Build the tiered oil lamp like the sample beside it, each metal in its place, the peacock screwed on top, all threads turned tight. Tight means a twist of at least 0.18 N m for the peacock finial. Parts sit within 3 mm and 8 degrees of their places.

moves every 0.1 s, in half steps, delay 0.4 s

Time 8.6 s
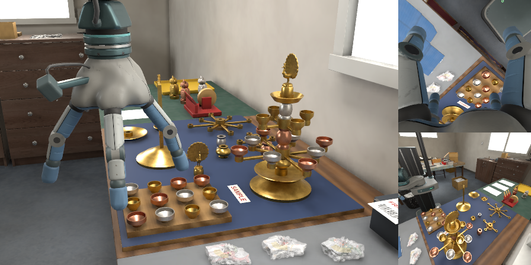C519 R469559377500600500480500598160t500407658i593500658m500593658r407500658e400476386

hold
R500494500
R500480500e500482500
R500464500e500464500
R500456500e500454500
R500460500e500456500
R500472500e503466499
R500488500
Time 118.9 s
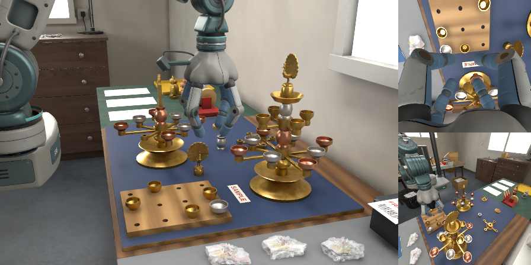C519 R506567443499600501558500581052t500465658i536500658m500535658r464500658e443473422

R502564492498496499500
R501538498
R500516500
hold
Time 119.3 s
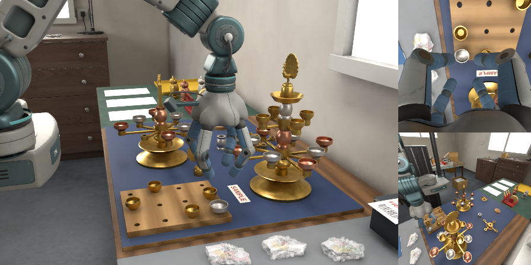C519 R509585430499600501552500586052t500465658i536500658m500535658r464500658e451479418

hold
hold
R501520503
R501542503t500506500i493500500m500493500r507500500
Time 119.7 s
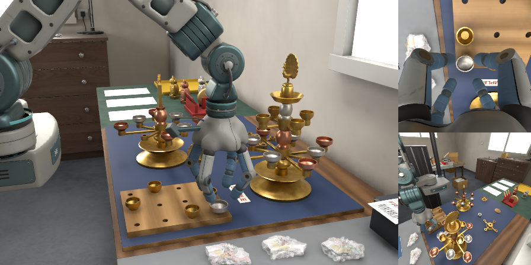C519 R509594429499600500550500587052t500464658i536500658m500535658r464500658e455483419

R501550503t500512500i487500500m500487500r513500500
R499542502501500498500t500512500i487500500m500487500r513500500
R500524500t500502499i496500499m500496499r503500499
R500512500t500504497i493500496m500493496r507500496
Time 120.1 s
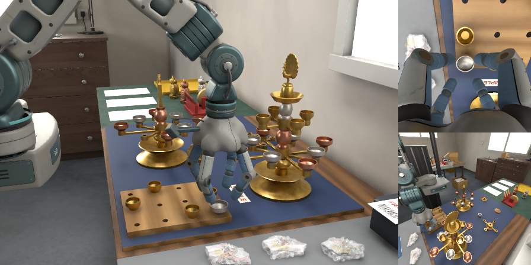C519 R509596429500600500550500586052t500465658i536500658m500535658r464500658e456483419

R500506500t500507496i488500494m500487494r512500494
Rt500508497i487500494m500487494r513500494
Ri488500495r512500495
R500490500
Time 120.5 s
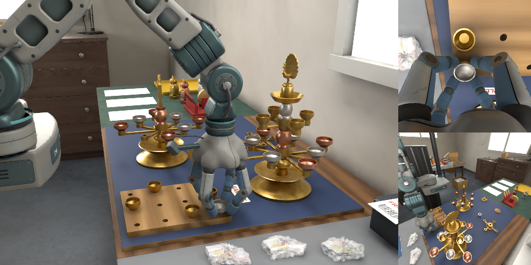C519 R509604429500600500550500587036t500472658i528500659m500528659r472500659e460487420

R500468500
R495448501
R488440505500498500500
R468446511500494500500
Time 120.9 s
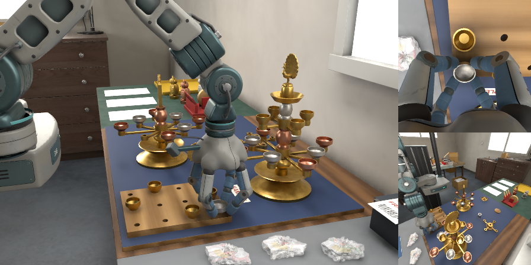C519 R509604429500600500550500587035t500473657i527500657m500527657r473500657e460487420

R441458521499490502500
R418466528499486502500
R406470533500484500500
R403472535500484500500
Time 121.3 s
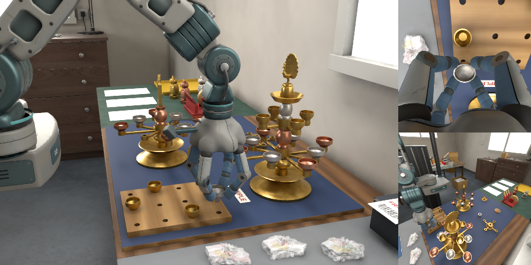C519 R508595430501600500550499587035t500473657i527500657m500527657r473500657e455482419

R403472538501484503500
R409472548501482503500
R416472560501480503500
R429472574500480500500
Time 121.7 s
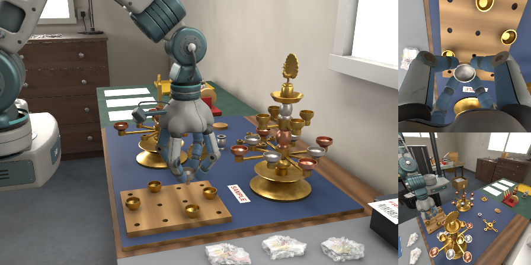C519 R490587436501600500540500592035t500473657i527500657m500527657r473500657e441474419

R442474587499482502500
R458478596501482503500e494502522
R472482602501482503500
R483484604502482501500
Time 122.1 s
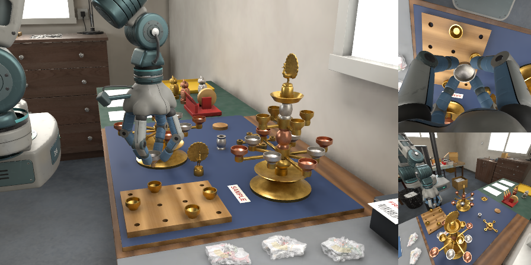C519 R472581447501600500528500596035t500473657i527500657m500527657r473500657e426468419

R494486608502482501500
R498488606502484501500
R499488597500486500500
R498494578500488500500
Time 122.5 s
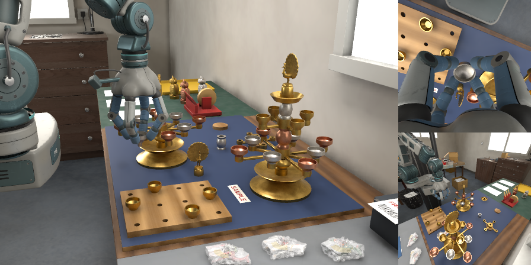C519 R463576467500600500515500599035t500473657i527500657m500527657r473500657e424468423

R499500553500492500500
R500502528503494499500
hold
R499500502
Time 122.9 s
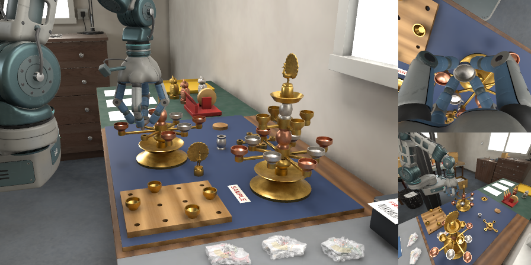C519 R463574489500600500503500600035t500473657i527500657m500527657r473500657e431469435

hold
hold
R501510498
R501522498
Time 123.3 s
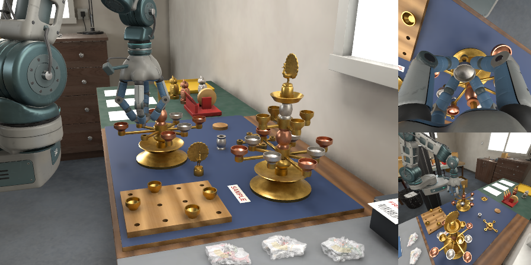C519 R463574494500600500500500600035t500473657i527500657m500527657r473500657e433470440

R501530498
R500532500
R500528500
R501524498
R501514498
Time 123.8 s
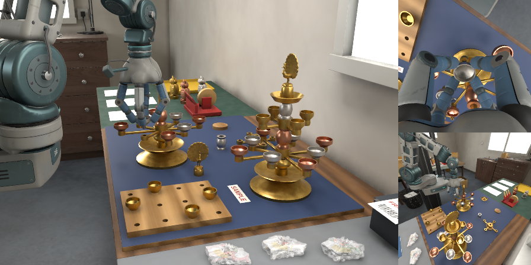C519 R463576494500600501500499600035t500473657i527500657m500527657r473500657e434471441

hold
hold
hold
R500500500t500504499i494500498m500494498r506500498
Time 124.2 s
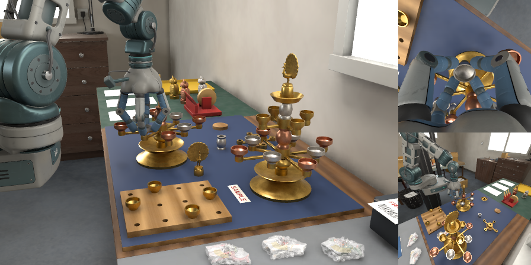C519 R463582494500600501500499600035t500473657i527500657m500527657r473500657e435472444

Rt500501500i499500500m500501500r500500499
Rt500498500i502500500m500502500r498500500
Rt500496500i504500500m500504500r496500500
Rt500493500i507500500m500506500r494500500
hold
Rt500497500
Ri501500500
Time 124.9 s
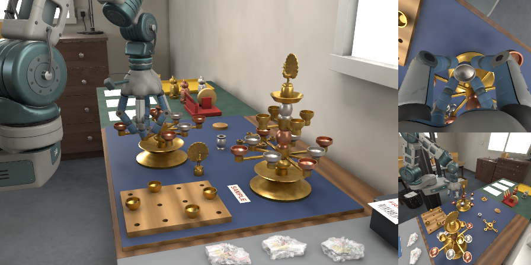C519 R463583494500600501500499600039t500471657i529500658m500529658r471500657e435473444

R500488500
R500464500
R500434500
R500408500
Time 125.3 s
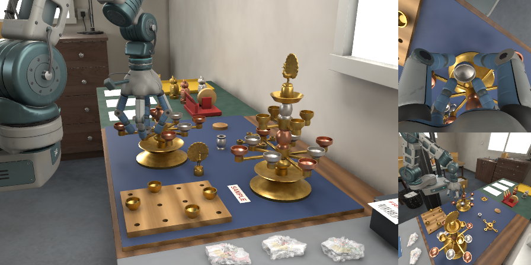C519 R463583494500600501500499600050t500465657i535500658m500534658r466500657e435473444

R502394501
R503390502
R514394508499504502500
R529398515497506501500
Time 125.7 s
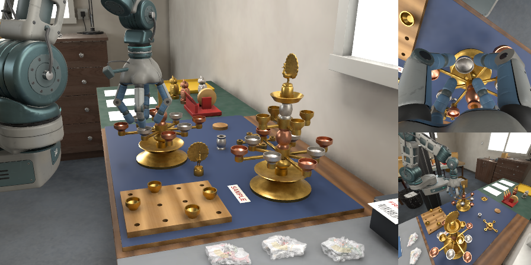C519 R463573494500600501500499600050t500465657i535500658m500535658r465500657e433471441

R550418522497508501500t500495500i505500500m500505500r495500500
R570444532499510502500
R586474539500514500500
R596504542500514500500e560530563
